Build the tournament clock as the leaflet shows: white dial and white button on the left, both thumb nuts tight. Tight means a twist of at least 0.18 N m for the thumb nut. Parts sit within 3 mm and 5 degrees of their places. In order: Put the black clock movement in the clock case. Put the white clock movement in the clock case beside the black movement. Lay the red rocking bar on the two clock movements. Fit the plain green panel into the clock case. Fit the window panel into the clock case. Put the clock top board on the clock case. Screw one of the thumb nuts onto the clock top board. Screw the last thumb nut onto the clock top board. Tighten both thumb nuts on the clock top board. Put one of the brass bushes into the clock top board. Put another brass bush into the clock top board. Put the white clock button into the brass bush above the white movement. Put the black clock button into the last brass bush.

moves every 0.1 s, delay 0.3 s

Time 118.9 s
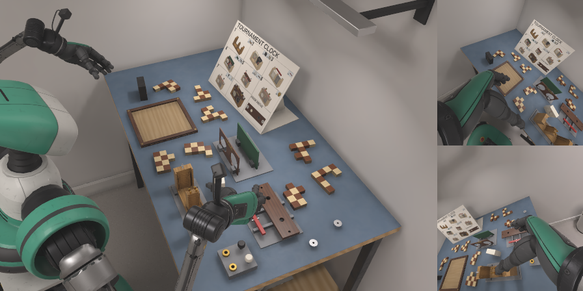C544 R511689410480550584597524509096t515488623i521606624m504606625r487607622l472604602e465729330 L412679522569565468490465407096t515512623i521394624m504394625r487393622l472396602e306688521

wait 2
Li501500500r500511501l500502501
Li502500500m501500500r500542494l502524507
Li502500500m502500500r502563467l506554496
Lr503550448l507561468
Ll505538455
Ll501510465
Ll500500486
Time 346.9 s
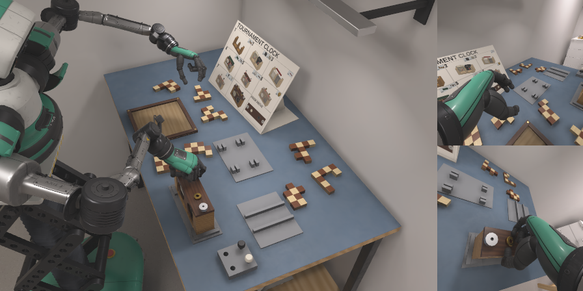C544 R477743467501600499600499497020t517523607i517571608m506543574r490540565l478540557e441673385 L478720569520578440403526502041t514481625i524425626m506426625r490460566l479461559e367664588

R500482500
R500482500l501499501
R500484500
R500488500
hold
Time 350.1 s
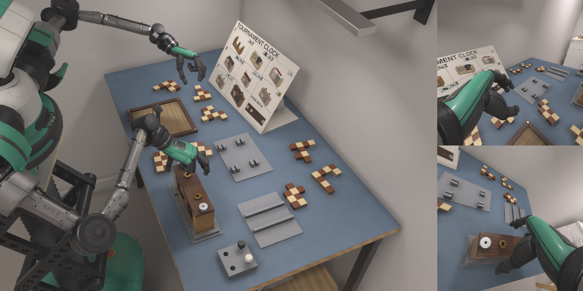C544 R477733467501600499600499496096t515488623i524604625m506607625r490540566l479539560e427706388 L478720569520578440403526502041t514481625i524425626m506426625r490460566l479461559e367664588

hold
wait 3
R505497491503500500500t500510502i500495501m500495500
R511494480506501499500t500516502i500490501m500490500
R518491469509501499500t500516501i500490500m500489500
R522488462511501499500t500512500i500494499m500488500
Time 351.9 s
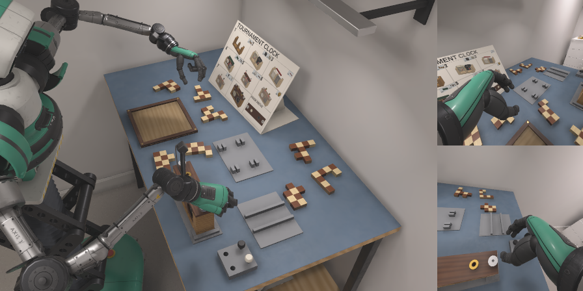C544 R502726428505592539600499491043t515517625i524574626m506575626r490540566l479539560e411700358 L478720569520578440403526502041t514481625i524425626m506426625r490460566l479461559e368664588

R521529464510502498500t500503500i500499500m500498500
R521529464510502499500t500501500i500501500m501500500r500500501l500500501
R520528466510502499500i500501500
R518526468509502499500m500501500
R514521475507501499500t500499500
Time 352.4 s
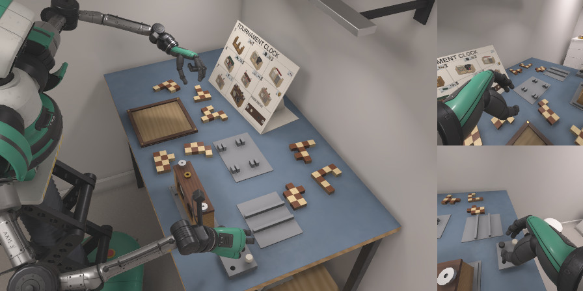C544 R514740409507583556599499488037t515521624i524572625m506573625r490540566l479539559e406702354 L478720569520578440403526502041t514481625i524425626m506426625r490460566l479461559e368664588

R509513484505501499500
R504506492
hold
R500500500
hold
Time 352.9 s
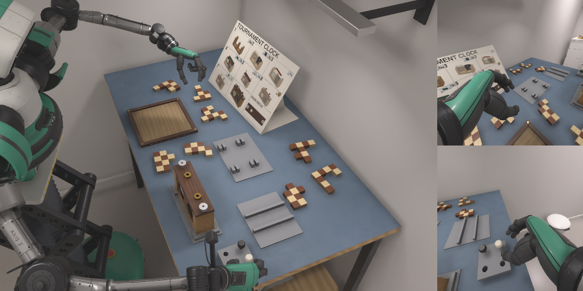C544 R521751396509574567599500486038t515520624i524573625m506573625r490540567l479539560e409705360 L478720569520578441403526502041t514481625i524425626m506426625r490460566l479461559e368664588

hold
hold
R503506508
R505513516
R505517519
R504517517
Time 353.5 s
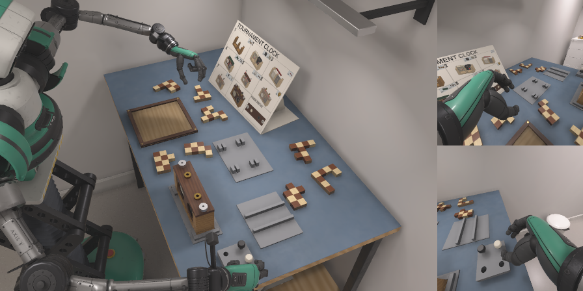C544 R522751396509574566599500486038t515520624i524573625m506573625r490540567l479539560e409706360 L478720569520578440403526502041t514481625i524425626m506426625r490460566l479461559e368664588

R503514514
R501510510
R500505504
hold
hold
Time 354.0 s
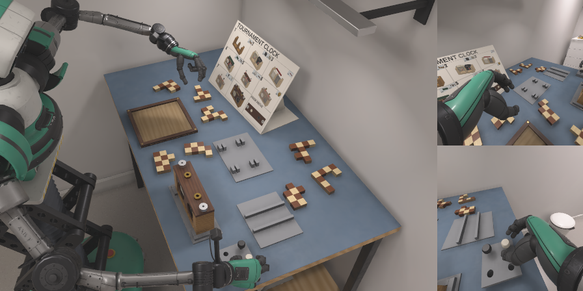C544 R524759404509574566599500486038t515520624i524573625m506573625r490540567l479539560e412709367 L478720569520578440403526502041t514481625i524425626m506426625r490460566l479461559e368664588

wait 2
Rt500502500i500497500m500497500
Rt500505500i500495500m500495500
Ri500495500m500495500
Rt500504500i500495500m500495500
Rt500503500i500495500m500495500
Rt500503500i500495500m500495500
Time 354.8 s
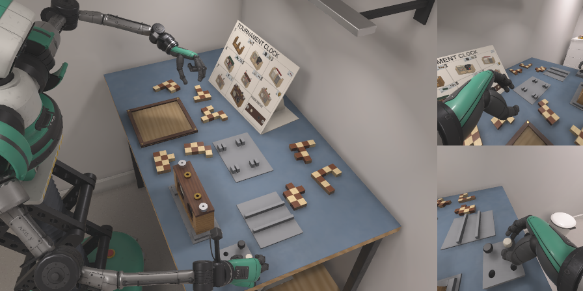C544 R524760405509574566599500486031t515523624i524570625m506570625r490540567l479539560e413709368 L478720569520578440403526502041t514481625i524425626m506426625r490460566l479461559e368664588

Rt500504500i500495500m500495500
Rt500504500i500495500m500495500
Rt500504500i500494500m500495500
Rt500499500i500499500m500497500
Rt500506499i499497499m500498499r500500499l500500499
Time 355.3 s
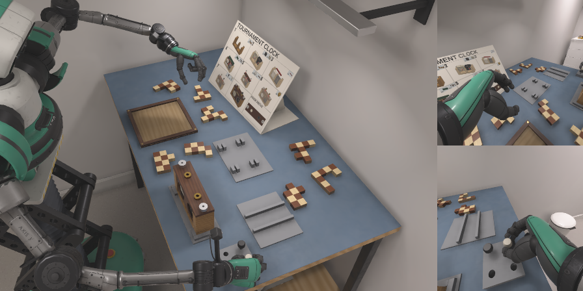C544 R524760405509574566599500486020t515528624i524562626m506562625r490540567l479539560e413709368 L478720569520578440403526502041t514481625i524425626m506426625r490460566l479461559e368664588

Rt501513497i499495498m500497498r500500497l501500497
Rt501515496i499494498m500496498
Rt501511497i499495498m500497498r500500497l501501497
Rr500500497l501500497
Rt501509497i499494498r500500497l501500498
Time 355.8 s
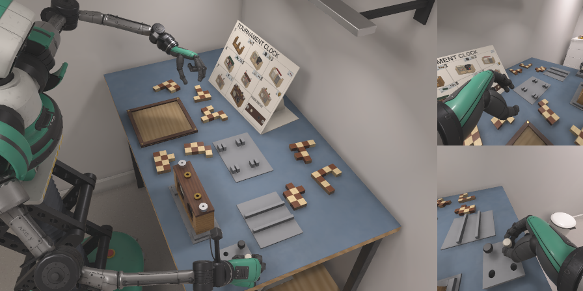C544 R524760405509574566599500486016t515529625i524561626m506560625r490540565l479539558e413709368 L478720569520578440403526502041t514481625i524425626m506426625r490460566l479461559e368664588

Rr500500497l500500498
R500498500
R500492500r500501497l500500498
R500485500
R500480500r500501498l500501498
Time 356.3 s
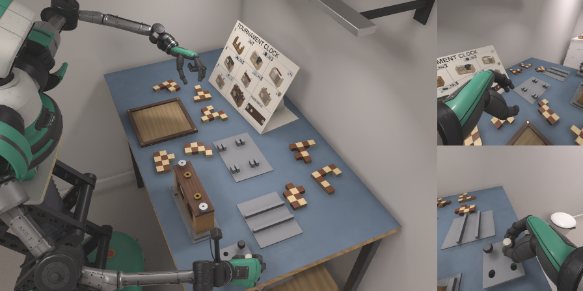C544 R524760405509574566599500486016t515529624i524561626m506560625r490540560l479539554e413709368 L478720569520578440403526502041t514481625i524425626m506426625r490460566l479461559e368664588

R500475501
R498466504r499501499e498488485
R496457508
R493453511500499500500t501510498r500501499l500501499
R492451514t501511498i499493498m500496499r500501499
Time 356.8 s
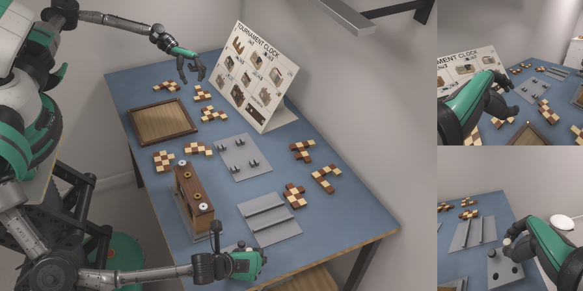C544 R524750406510574566599500486016t515529624i524561626m506560625r490541557l479540552e412707364 L478720569520578440403526502041t514481625i524425626m506426625r490460566l479461559e368664588

R489454519t502513496m500495498
R485461524500498501500t502514496i498492497r500501499
R480477532
R475491540501497500500
R471499543501497500500
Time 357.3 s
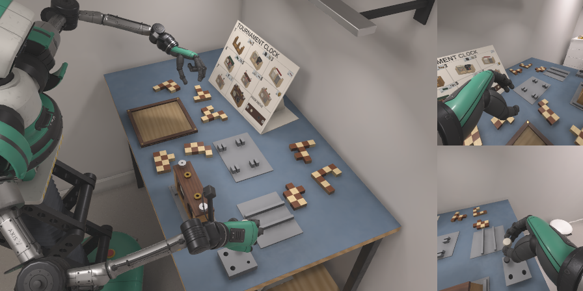C544 R519726413509575566599500486016t515530624i524561626m506560625r490542556l478541551e410700357 L478720569520578440403526502041t514481625i524425626m506426625r490460566l479461559e368664588

R470500543500497500500
R469500543
R468500542500498500500
R467501541500497500500
R467501540500497500500e499509508
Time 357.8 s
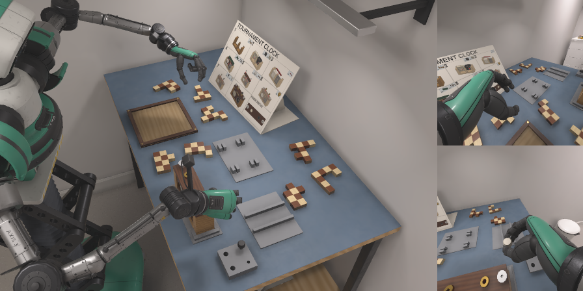C544 R505722435507574566600500490016t515530624i523561625m506560625r490543556l478541551e408702356 L478720569520578440403526502041t514481625i524425626m506426625r490460566l479461559e368664588

R466501540500497501500
R466500538
R468501535500498500500
R472504530500498500500
R483510518500498500500
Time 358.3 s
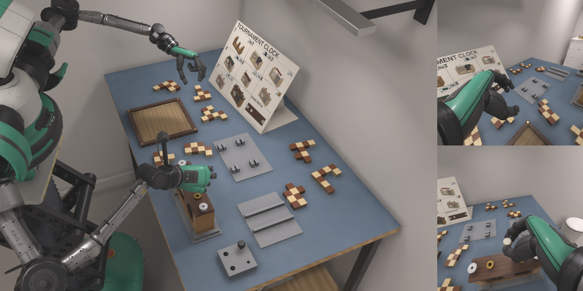C544 R487722456504575567600500494016t515530624i523561625m506560625r490543556l478541551e407708361 L478720569520578440403526502041t514481625i524425626m506426625r490460566l479461559e368664588

R493515507
R499512501
hold
hold
hold
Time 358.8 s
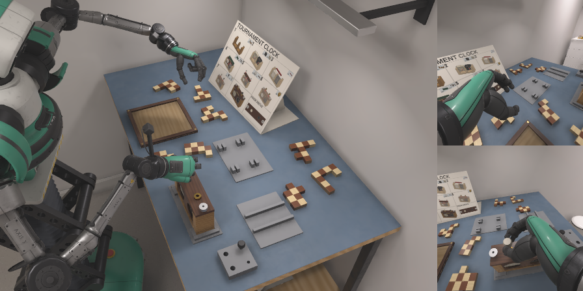C544 R477726467502575567600500497016t515530624i523561625m506560625r490543556l478541551e405714366 L478720569520578440403526502041t514481625i524425626m506426625r490460566l479461559e368664588

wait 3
R500500500501500501500
R500501500501500503500
R500502501501500504500
R501502501502500503500
R501502500502500503500
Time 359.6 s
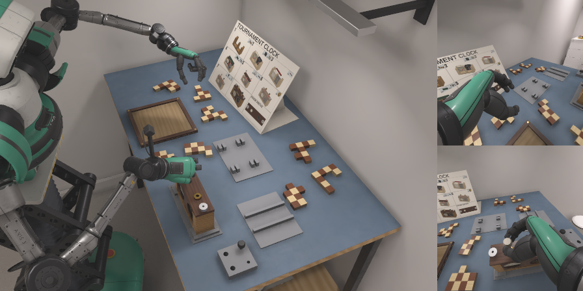C544 R477727467502574567600500497016t515530624i523561625m506560625r490543556l478541551e405714366 L478720569520578440403526502041t514481625i524425626m506426625r490460566l479461559e368664588

R501503500
R501503500500500502500
R500504500
R500504500
R500505500
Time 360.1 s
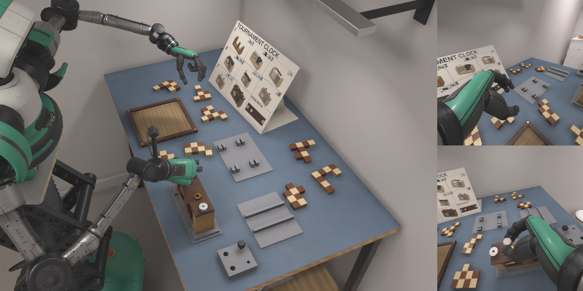C544 R477728467498572569600506497016t515530624i523561625m506560625r490543556l478541551e405714367 L478720569520578440403526502041t514481625i524425626m506426625r490460566l479461559e368664588

hold
hold
hold
hold
hold
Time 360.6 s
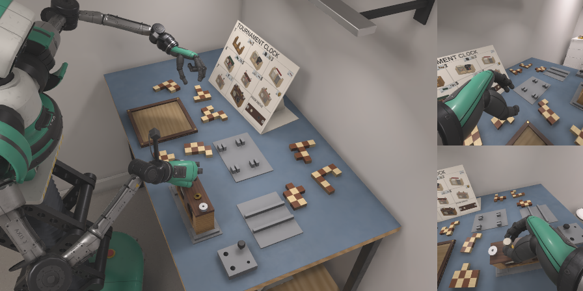C544 R477730467497572569600507497016t515530624i523561625m506560625r490543556l478541551e405715367 L478720569520578440403526502041t514481625i524425626m506426625r490460566l479461559e368664588

R499504500
R500508500
R500509500
R500508500
hold
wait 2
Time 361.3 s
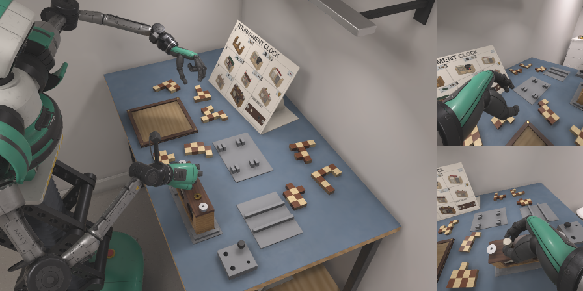C544 R477733467497573569600507497016t515530624i523561625m506560625r490543556l478541551e404715367 L478720569520578440403526502041t514481625i524425626m506426625r490460566l479461559e368664588

hold
Rt501507498i500496499m500498499
Rt500501500i500499500m500499500
Rt500499500i500501500m500501500
Rt500499500i499502500m500502500
Rt500498500i500502500m500503500
Rt500498500i500503500m500503500
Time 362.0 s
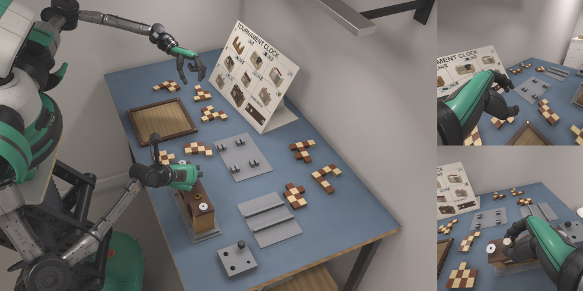C544 R477734467497572569600507497017t515529624i524561626m506560625r490543556l478541551e403716367 L478720569520578440403526502041t514481625i524425626m506426625r490460566l479461559e368664588

Rt500492500i500509500m500510500r500500503l500500502
Ri500509500m500510500r500499504l500499503
Rt500495500r500498507l501498506
hold
Rr500500504l500500503
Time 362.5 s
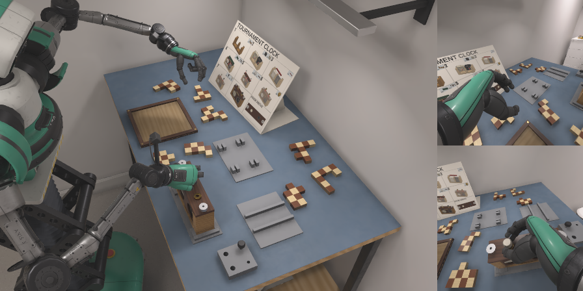C544 R477734467497572569600507497026t515525624i524567626m506566625r490543556l478541551e403716367 L478720569520578440403526502041t514481625i524425626m506426625r490460566l479461559e368664588

Rr500500502l500500502
Rr500500502l500500502
hold
Rr500499501
hold
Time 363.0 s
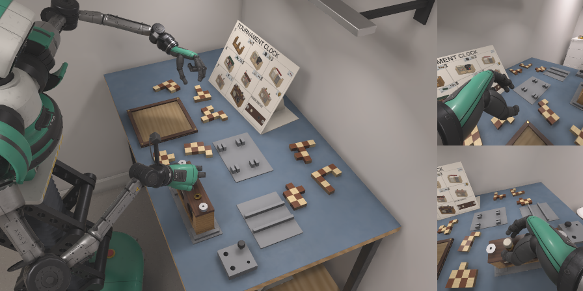C544 R477734467497572569600507497038t515520624i524573626m506573625r490541565l478539559e403716367 L478720569520578440403526502041t514481625i524425626m506426625r490460566l479461559e368664588

R500497497r500500501
R500491492
R501485489
R500480489e504490489
R507481485500501500500e504488488
R518487475
R526495467500502499500
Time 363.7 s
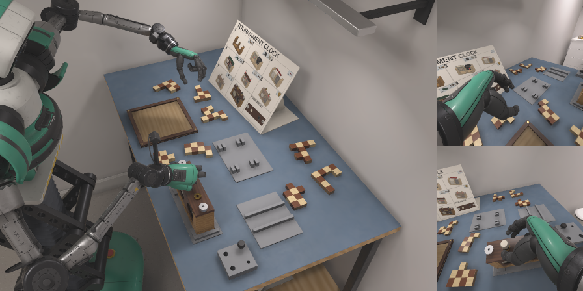C544 R478730464497573569600507497038t515520624i524573626m506573625r490540566l478540559e403714365 L478720569520578440403526502041t514481625i524425626m506426625r490460566l479461559e368664588

R530500463500502498500
R531503461499502498500
R531503460499503498500
R530503460
R529502460500502498500
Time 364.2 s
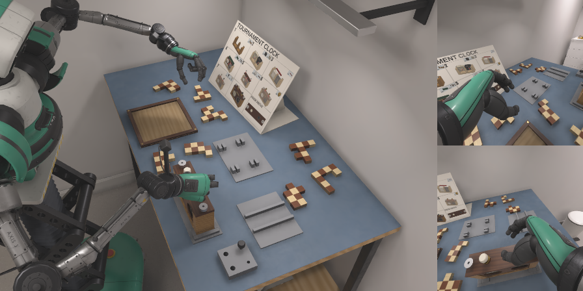C544 R489726448500573569600505494038t515520624i524573626m506573625r490540566l478540559e404707358 L478720569520578440403526502041t514481625i524425626m506426625r490460566l479461559e368664588

R527506460499503498500
R526511461499503499500
R524520463499502499500
R520529467500502498500
R516536472500502499500
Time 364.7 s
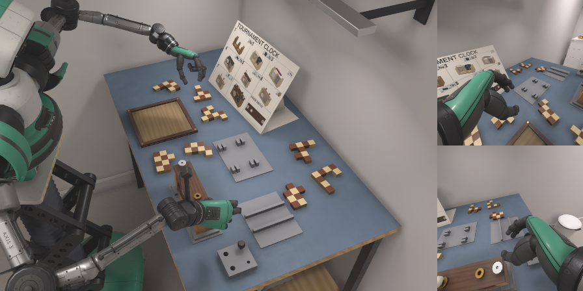C544 R505729427505574567599503490038t515520624i524573626m506573625r490540566l478540559e405702354 L478720569520578440403526502041t514481625i524425626m506426625r490460566l479461559e368664588

R514536475499502499500
R512531479499502499500
R509523484
R506513490
R502505496
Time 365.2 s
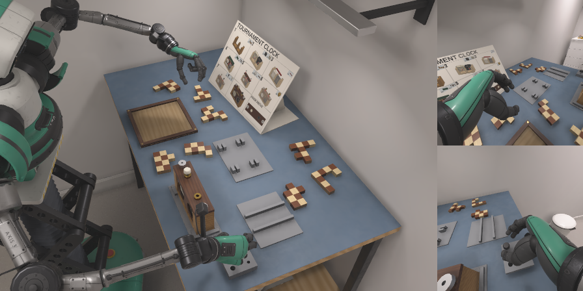C544 R515745411508574567599501487038t515520624i524573626m506573625r490540566l478540559e406704356 L478720569520578441403526502041t514481625i524425626m506426625r490460566l479461559e368664588

R500501499
hold
hold
hold
R502507507500500499500
R503515515
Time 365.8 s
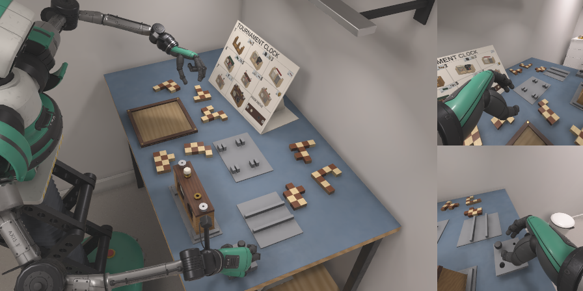C544 R517750408509574567599501486038t515520624i524573626m506573625r490540566l478540559e407706359 L478720569520578440403526502041t514481625i524425626m506426625r490460566l479461559e368664588

R503518518e506506510
R503516516
R502514512499500500500
R501510509
R500506505
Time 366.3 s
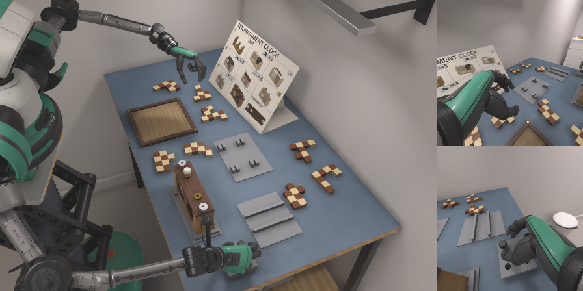C544 R518756414509574567599500486038t515520624i524573626m506573625r490540566l478540559e408708362 L478720569520578441403526502041t514481625i524425626m506426625r490460566l479461559e368664588

hold
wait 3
Rt500503500i500496500m500498500
Rt500505500i500494500m500495500
Ri500494500
Rt500504500i500494500m500495500
